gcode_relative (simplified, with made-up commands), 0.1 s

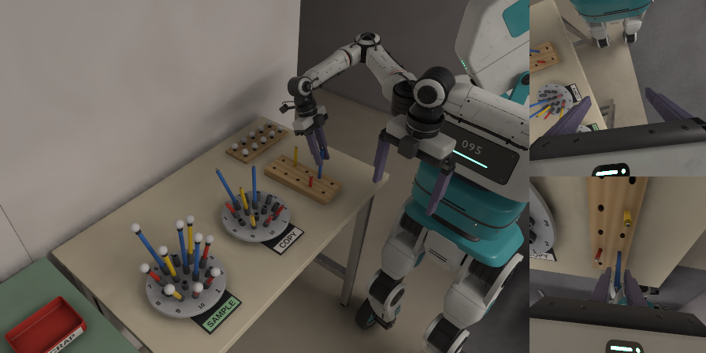R 177 -427 113, -8 40 -91, -98 -18 0, 30. L 372 -29 357, 0 0 -100, 0 100 0, 128. Base. Camera 1049 285 988, -50 -57 -65, -75 66 0

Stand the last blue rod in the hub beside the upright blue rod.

T1 G91 G1 X0.5 Y0.0 Z0.0 A0.0 B0.0 C0.0 S0.0
